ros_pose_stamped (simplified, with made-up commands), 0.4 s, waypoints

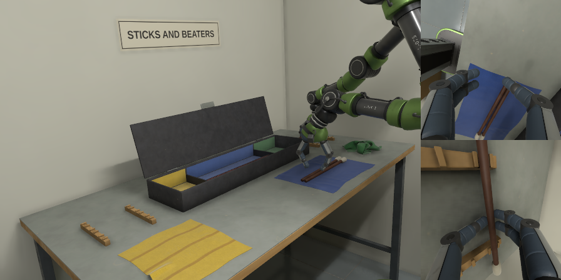R 712 -410 827, 59 0 -81, 81 -1 59, 8, tips 0 -13 145, 12 12 147, -12 13 146. L 301 206 902, 0 0 -100, 97 26 0, 40, tips 0 29 145, 12 -28 146, -12 -28 147. Base. Camera -282 1231 1295, 72 -66 -24, -69 -72 -8
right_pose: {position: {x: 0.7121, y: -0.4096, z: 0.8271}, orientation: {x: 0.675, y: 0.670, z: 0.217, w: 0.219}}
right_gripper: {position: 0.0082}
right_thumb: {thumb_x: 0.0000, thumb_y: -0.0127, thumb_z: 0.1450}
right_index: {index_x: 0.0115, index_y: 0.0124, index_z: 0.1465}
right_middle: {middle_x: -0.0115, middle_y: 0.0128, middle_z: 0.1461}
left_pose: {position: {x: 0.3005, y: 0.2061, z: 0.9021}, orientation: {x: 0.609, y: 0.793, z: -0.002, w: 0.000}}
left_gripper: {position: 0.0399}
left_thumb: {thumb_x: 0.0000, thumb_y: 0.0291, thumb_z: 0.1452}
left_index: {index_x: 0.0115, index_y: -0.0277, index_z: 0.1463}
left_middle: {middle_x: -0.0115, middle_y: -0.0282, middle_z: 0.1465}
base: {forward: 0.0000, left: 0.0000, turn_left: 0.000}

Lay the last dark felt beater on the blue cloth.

right_pose: {position: {x: 0.7113, y: -0.4094, z: 0.8326}, orientation: {x: 0.675, y: 0.670, z: 0.217, w: 0.219}}
right_gripper: {position: 0.0000}
right_thumb: {thumb_x: 0.0000, thumb_y: -0.0015, thumb_z: 0.1403}
right_index: {index_x: 0.0115, index_y: 0.0032, index_z: 0.1432}
right_middle: {middle_x: -0.0115, middle_y: 0.0046, middle_z: 0.1429}
left_pose: {position: {x: 0.3006, y: 0.2061, z: 0.9020}, orientation: {x: 0.609, y: 0.793, z: -0.002, w: 0.000}}
left_gripper: {position: 0.0395}
left_thumb: {thumb_x: 0.0000, thumb_y: 0.0286, thumb_z: 0.1453}
left_index: {index_x: 0.0115, index_y: -0.0278, index_z: 0.1468}
left_middle: {middle_x: -0.0115, middle_y: -0.0283, middle_z: 0.1467}
